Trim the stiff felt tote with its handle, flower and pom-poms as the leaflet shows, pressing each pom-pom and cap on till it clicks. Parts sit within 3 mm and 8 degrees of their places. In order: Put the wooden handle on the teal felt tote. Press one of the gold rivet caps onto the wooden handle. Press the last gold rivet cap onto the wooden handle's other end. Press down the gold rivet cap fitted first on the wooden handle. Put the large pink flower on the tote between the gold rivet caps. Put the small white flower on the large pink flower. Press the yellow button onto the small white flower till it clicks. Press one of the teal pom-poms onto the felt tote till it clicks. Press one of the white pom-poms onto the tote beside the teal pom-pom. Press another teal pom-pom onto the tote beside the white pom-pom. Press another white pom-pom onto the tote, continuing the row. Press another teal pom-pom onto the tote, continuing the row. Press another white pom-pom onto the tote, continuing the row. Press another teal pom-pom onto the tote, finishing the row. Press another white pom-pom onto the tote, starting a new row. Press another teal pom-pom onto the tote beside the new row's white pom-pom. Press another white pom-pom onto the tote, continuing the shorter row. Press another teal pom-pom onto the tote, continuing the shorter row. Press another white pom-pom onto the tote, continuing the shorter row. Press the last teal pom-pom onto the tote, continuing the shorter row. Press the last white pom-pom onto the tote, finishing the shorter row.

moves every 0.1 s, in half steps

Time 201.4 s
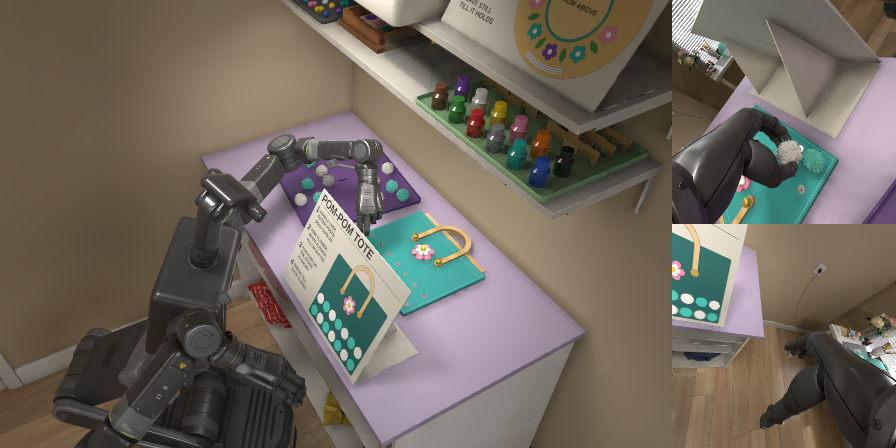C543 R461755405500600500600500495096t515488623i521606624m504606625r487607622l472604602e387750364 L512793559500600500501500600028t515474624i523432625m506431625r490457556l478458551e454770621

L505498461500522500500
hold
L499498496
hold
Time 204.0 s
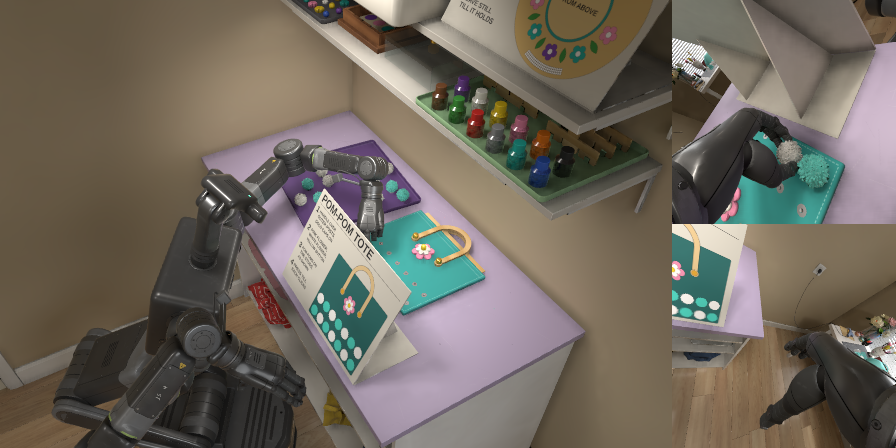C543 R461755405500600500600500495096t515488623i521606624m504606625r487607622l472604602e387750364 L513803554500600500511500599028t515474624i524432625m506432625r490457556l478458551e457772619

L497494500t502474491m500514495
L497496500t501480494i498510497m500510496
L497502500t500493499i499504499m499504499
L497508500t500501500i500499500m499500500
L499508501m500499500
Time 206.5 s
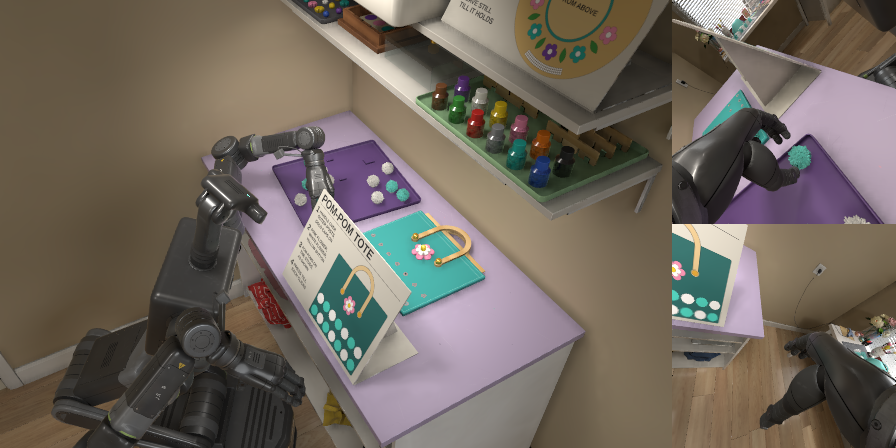C543 R461755405500600500600500495096t515488623i521606624m504606625r487607622l472604602e387750364 L477798586500600500477500597044t515483625i524424625m506424626r490460566l479461560e407778632

hold
hold
hold
L500518497
L499536496t500499500i499501500m500501500
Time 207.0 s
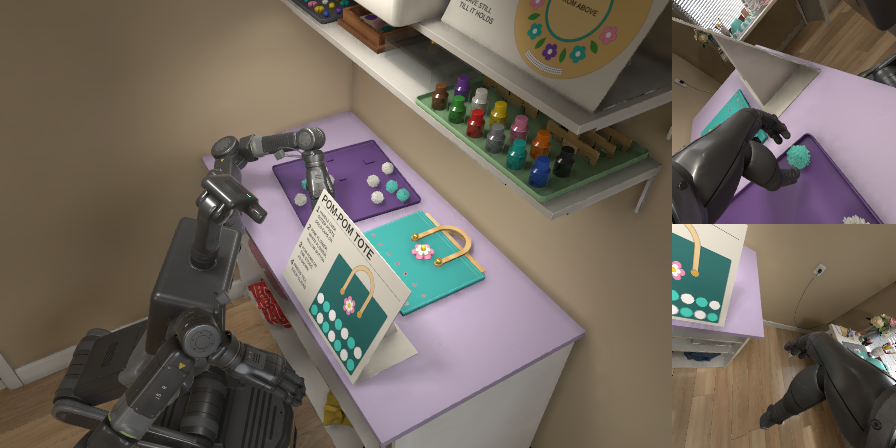C543 R461755405500600500600500495096t515488623i521606624m504606625r487607622l472604602e387750364 L477800585500600500477500597044t515483625i524424625m506424626r490460566l479461560e407778632

L497544497
L499540499
L500526500t500499500
hold
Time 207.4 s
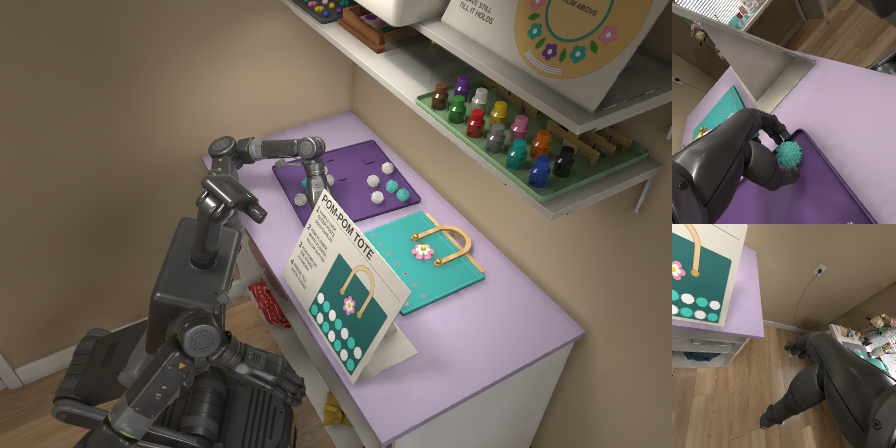C543 R461755405500600500600500495096t515488623i521606624m504606625r487607622l472604602e387750364 L477807585500600500477500597042t515482625i523425625m506425626r490460566l479461560e404778631

hold
Lt500497500i500503500m500503500
Lt500492500i500508500m500509500
Lt500496499i500502499m500502499
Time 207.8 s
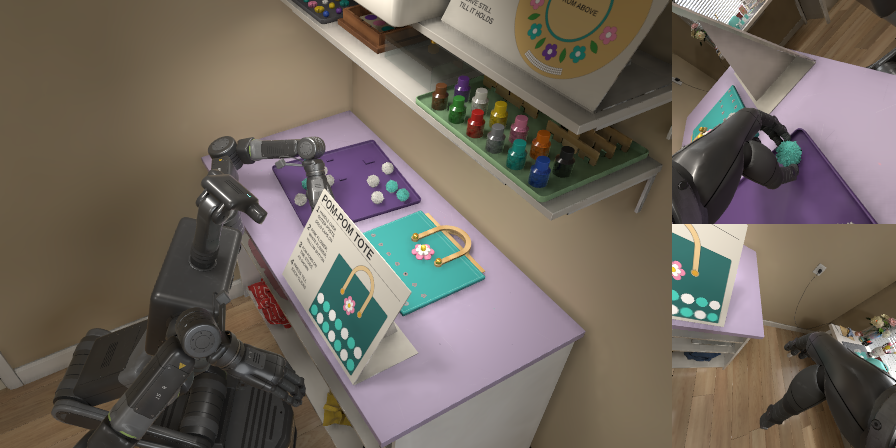C543 R461755405500600500600500495096t515488623i521606624m504606625r487607622l472604602e387750364 L477807585500600500477500597033t515478625i523430625m506430626r490460566l479461560e404778631

Lt501485497i500507499m500507498r500499498l500500498
Lt502473492i499512497m500512495r500500497
Lt503466488i498518496m500517494l501500497
Lt503468488i498517495r500500497
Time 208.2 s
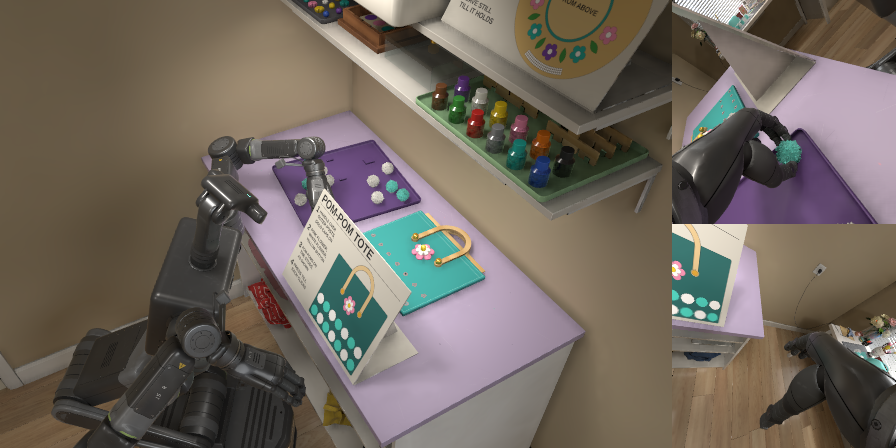C543 R461755405500600500600500495096t515488623i521606624m504606625r487607622l472604602e387750364 L477807585500600500477500597028t515474624i524430625m506431625r490460563l479461557e404778631

Lt503467487i498519494m499518493r500500497l501500497
Lr500500497
Lr500500497l500500498
Lm500517494r500500497l500500498
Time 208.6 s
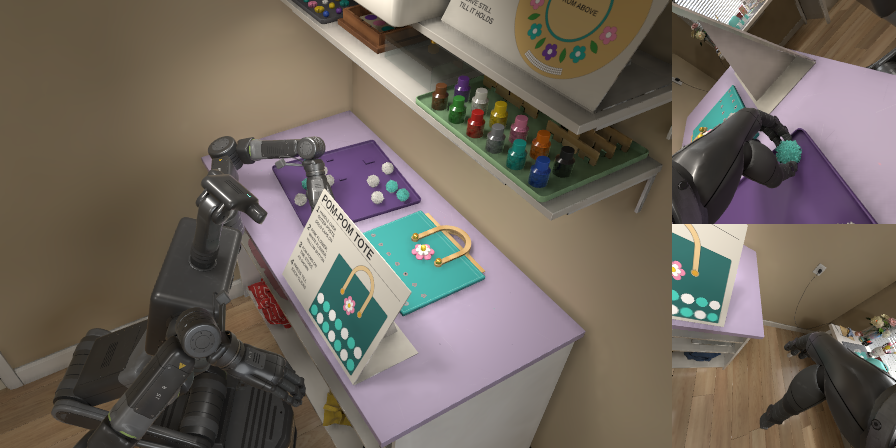C543 R461755405500600500600500495096t515488623i521606624m504606625r487607622l472604602e387750364 L477807585500600500477500597028t515474624i525431625m506431625r491460560l479461554e404778631

hold
L499484499r499499498l500499498
L499460499
L509438489
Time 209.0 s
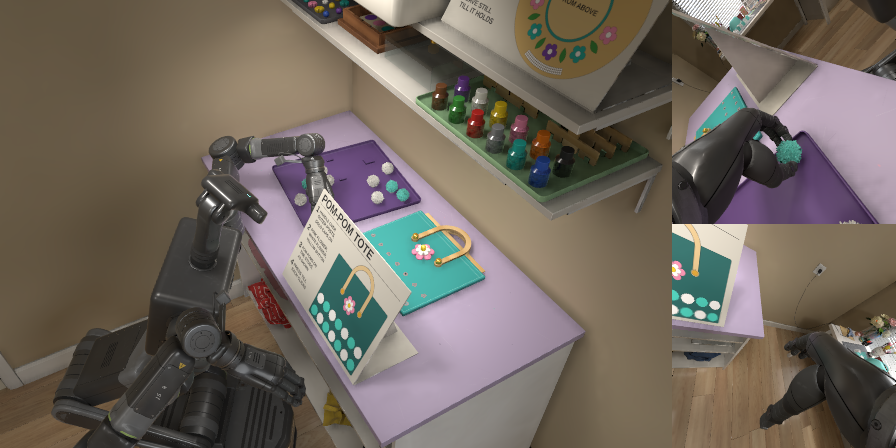C543 R461755405500600500600500495096t515488623i521606624m504606625r487607622l472604602e387750364 L477802585500600500477500597028t515474624i525431625m506431625r490459558l479460552e404777631

L525430474500506500500t503468488i497517495r500499499l500499499
L546444456500512500500
L566468435500516500500
L578490422501518501500t503469488i497516495m499516494r500499499l500499499
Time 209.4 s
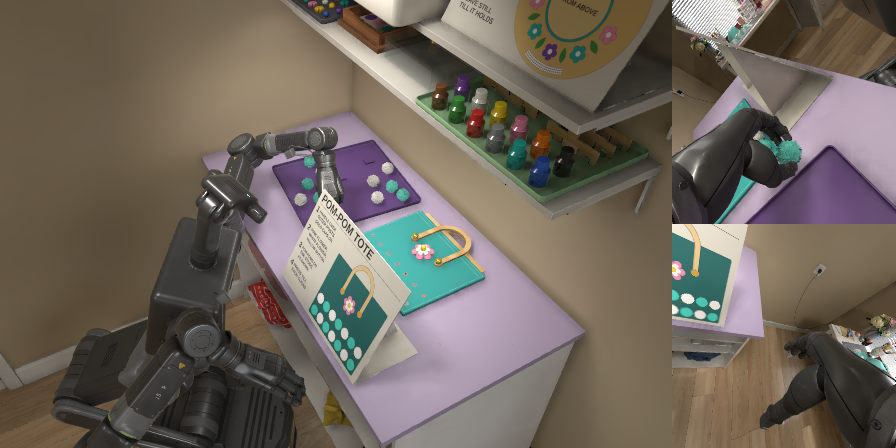C543 R461755405500600500600500495096t515488623i521606624m504606625r487607622l472604602e387750364 L486793576500600500485500599028t515474624i525431625m506431625r490459557l478459551e420775632

L584498416500520500500e626480478
L584498416500520500500t503470489m499515494r500498499e618476469
L581498419499520499500e612480460
L581498419500520497500e610484452
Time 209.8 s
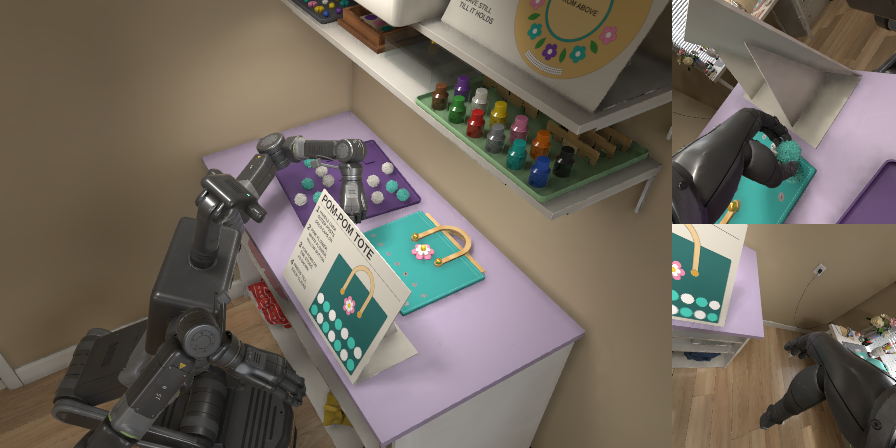C543 R461755405500600500600500495096t515488623i521606624m504606625r487607622l472604602e387750364 L503793560499600500498500600028t516474624i524431625m505431625r490457556l478458551e444771626

L581500419500520497500
L575498425499518499500t503469488i498517495m501516494
L561500437500514500500
L540498458500510500500
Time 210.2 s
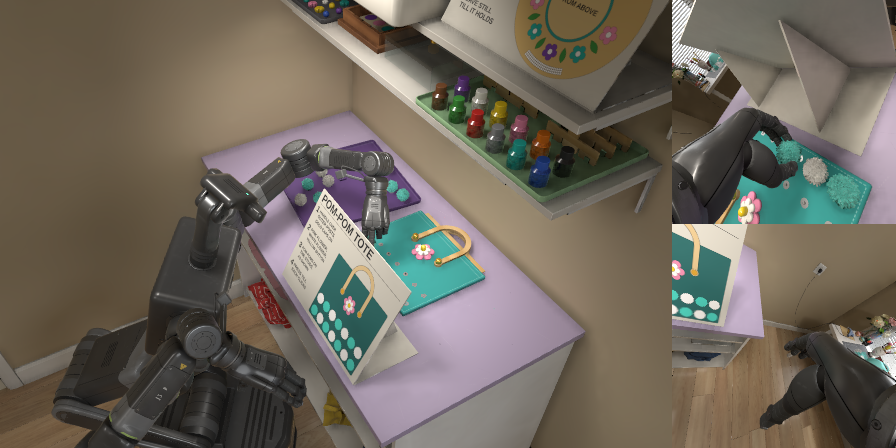C543 R461755405500600501600500495096t515488623i521606624m504606625r487607622l472604602e387750364 L517794546499600500510500600028t516474624i524431625m507431625r490457556l478458551e464770614

L518496481
hold
L499498501500500497500
hold
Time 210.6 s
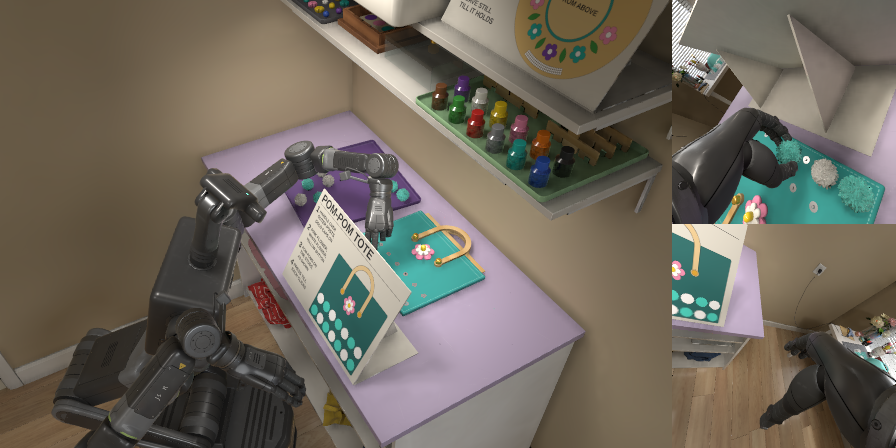C543 R461755405500600501600500495096t515488623i521606624m504606625r487607622l472604602e387750364 L518793544499600500511500599028t516474624i524431625m507431625r490457556l478458551e467769612

L497498500
L499502501t503470489i497516495m499515494
L499518501
L500540503
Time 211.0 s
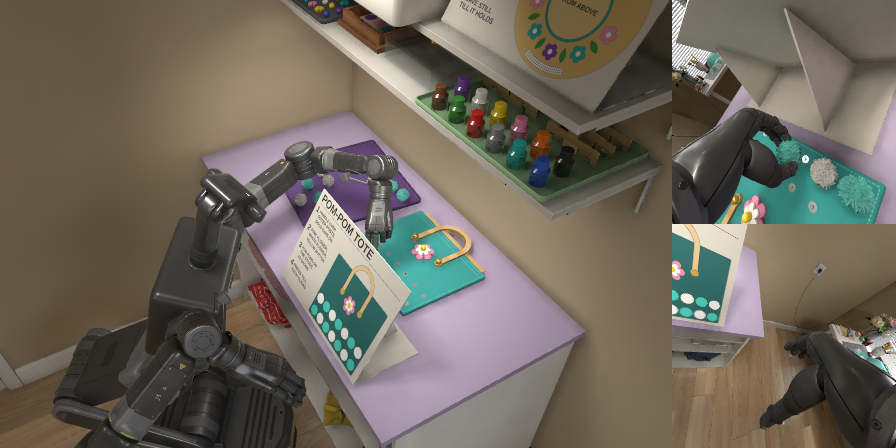C543 R461755405500600501600500495096t515488623i521606624m504606625r487607622l472604602e387750364 L519796544500600500511500599028t516474624i524431625m506431625r490457556l478458551e467770612

L498550504e492516510
L498546504e494512508
L499536501t503469488i498517495
L500526500
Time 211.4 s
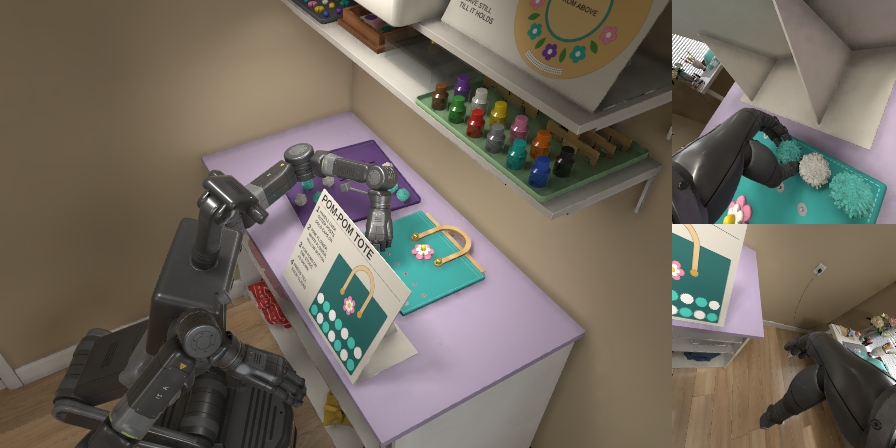C543 R461755405500600501600500495096t515488623i521606624m504606625r487607622l472604602e387750364 L519804545500600500511500599028t516474624i524431625m506431625r490457556l478458551e466773613

L499524501
L499528501500500500500
L499530501t502467487i497518495m500515494
Li498517495m500516494
L500526503t503466487
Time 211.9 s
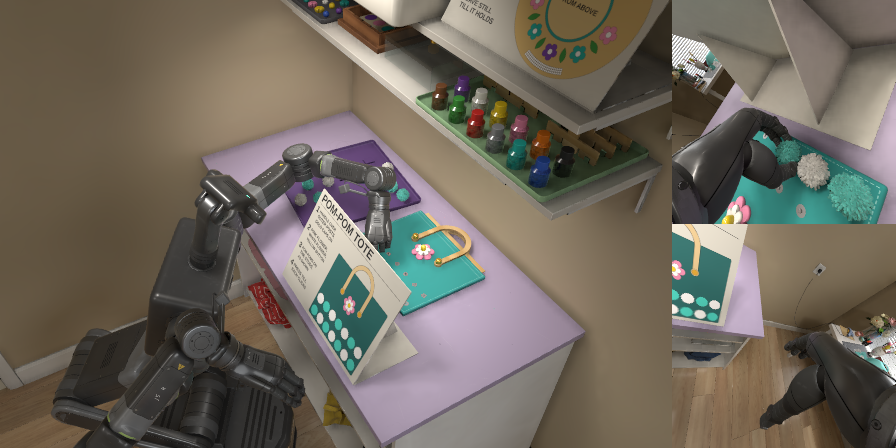C543 R461755405500600501600500495096t515488623i521606624m504606625r487607622l472604602e387750364 L518805544501600499511501599028t516475624i524431625m506432624r490457556l478458551e465774614

hold
hold
L500514503
L500500503
L500492503
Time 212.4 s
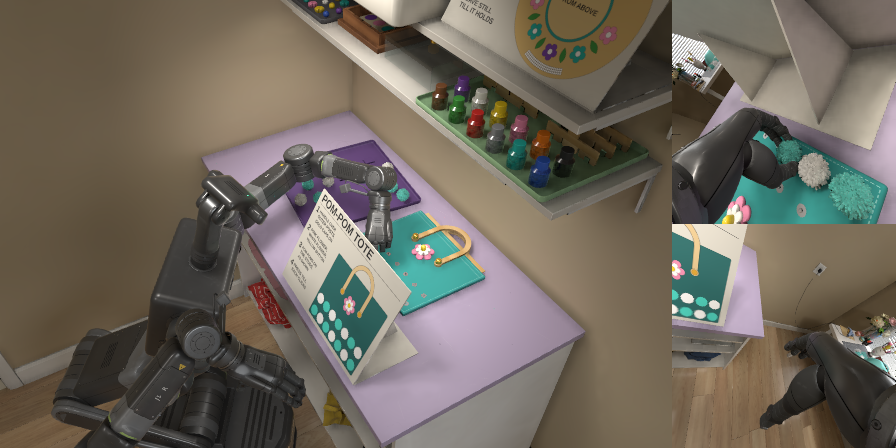C543 R461755405500600501600500495096t515488623i521606624m504606625r487607622l472604602e387750364 L519805544500600500511500599028t517474624i525431625m507432625r490457556l478458551e465774614

L499484501
L499484501
hold
hold
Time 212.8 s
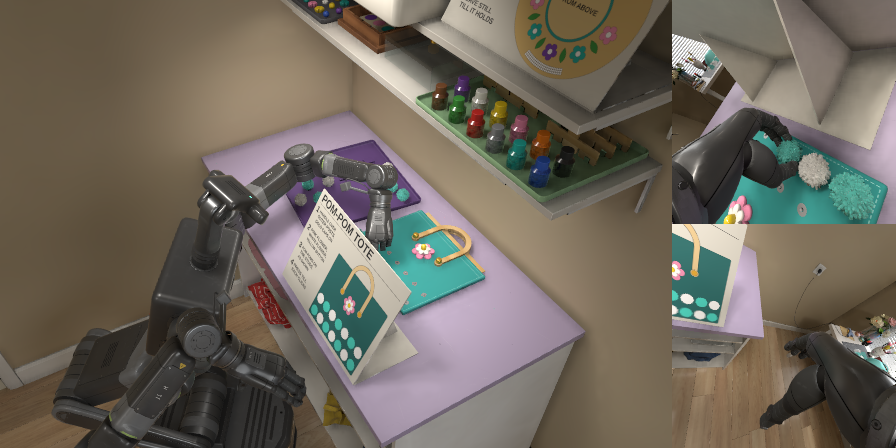C543 R461755405500600501600500495096t515488623i521606624m504606625r487607622l472604602e387750364 L519803545500600500511500599028t517474624i525431625m507431625r490457556l478458551e466773613

Lt502468487i497516495
hold
L497498500t501483495i498508498m499508497
L497506500t501500500i501500500m500501500
L497508500t500501500i500499500m500499500
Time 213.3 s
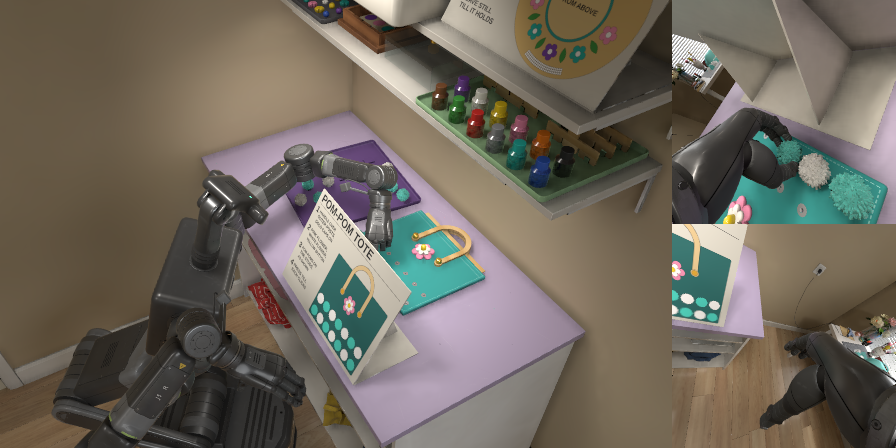C543 R461755405500600501600500495096t515488623i521606624m504606625r487607622l472604602e387750364 L519804545500600500511500599030t517476624i525430625m506431625r490457556l478458551e465773614

L499504501t500501500i500499500m501498500
L499502501t500501500i500498500m500498500
Lt500502500i500497500m500497500
Lt499506500i500495500m500495500r500502504l500502503
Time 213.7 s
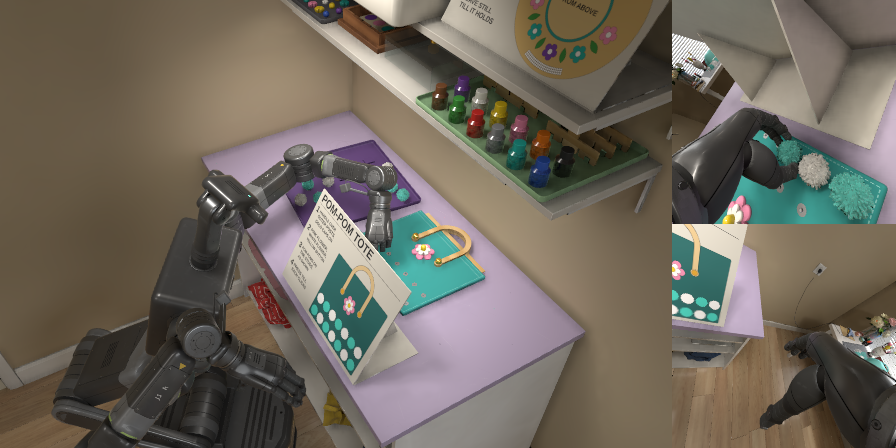C543 R461755405500600501600500495096t515488623i521606624m504606625r487607622l472604602e387750364 L519805545500600500511500599035t517478624i525427625m506428625r490457556l478458551e465774614

Lt499504500i499496500m500496500l500501503
Lt499502500i499499500m500499500r500502507l501502506
L498484504500498500500t499502500i499499500m500499500l501500504
L499460514m500499500l500500503
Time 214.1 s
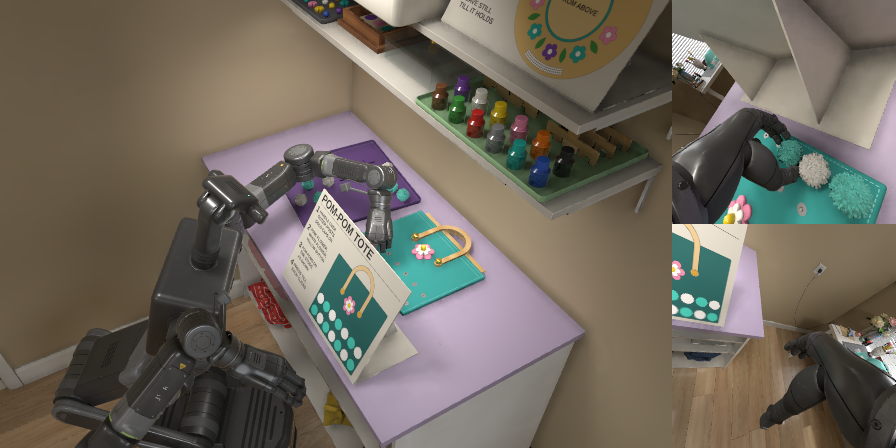C543 R461755405500600501600500495096t515488623i521606624m504606625r487607622l472604602e387750364 L519803545500600500511500599042t516482624i524425625m507425625r490459563l479460557e465773614

L502454541500492500500r500500502l500500502e481478512
L507470580500482500500r500500502
L510488610500476500500
L511498622500474500500r500500502l500500501
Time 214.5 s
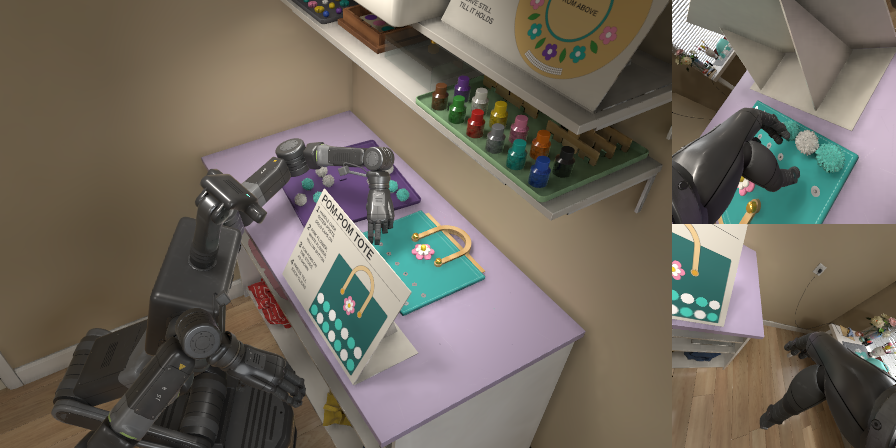C543 R461755405500600501600500495096t515488623i521606624m504606625r487607622l472604602e387750364 L520798561500600500499500600044t515483624i524424625m507424625r490459565l478460558e459771618

L512500621500474500500
L512500621500472500500l500501501
L511498620500474500500l501501501
L509496621500474500500e467494517
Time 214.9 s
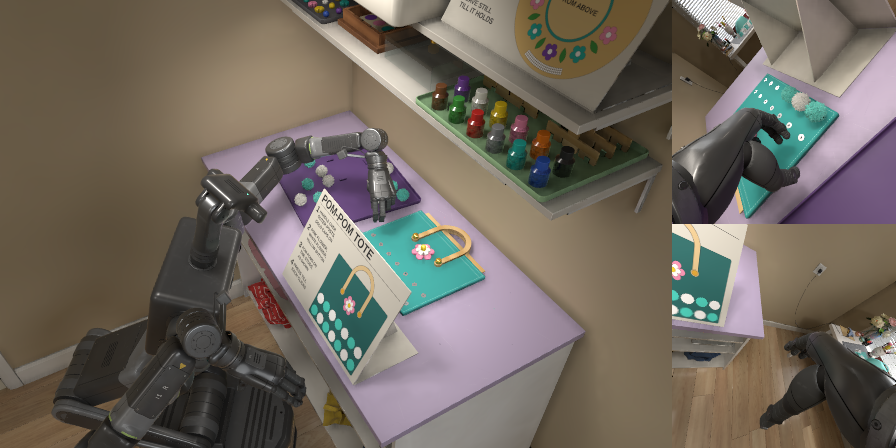C543 R461755405500600501600500495096t515488623i521606624m504606625r487607622l472604602e387750364 L523798585500600499481501598044t515483624i524424625m507424625r490459566l479461560e451773623

L511498620503474500500
L511498620503474500500
L510498607503476500500
L508498592500478500500
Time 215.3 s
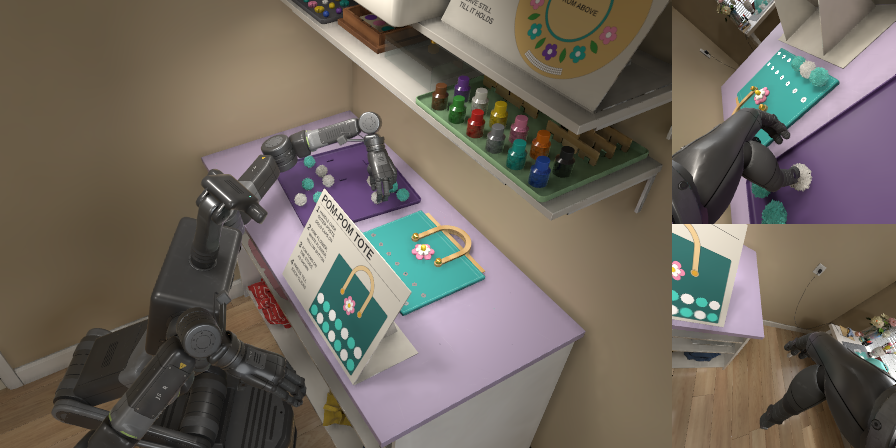C543 R461755405500600501600500495096t515488623i521606624m504606625r487607622l472604602e387750364 L525798605500600500466500594044t515483624i524424625m507424625r490459566l479461560e448772624

L504498561501486499500
L501498528
hold
L499496499
